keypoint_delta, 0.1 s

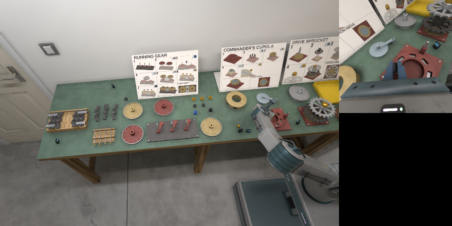R 578 1059 683, 56 63 54, 69 0 -72, 11. Base. Camera 1127, -2 84 53, 100 3 0

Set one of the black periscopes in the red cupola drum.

R500503500507501492492501508 B500500500
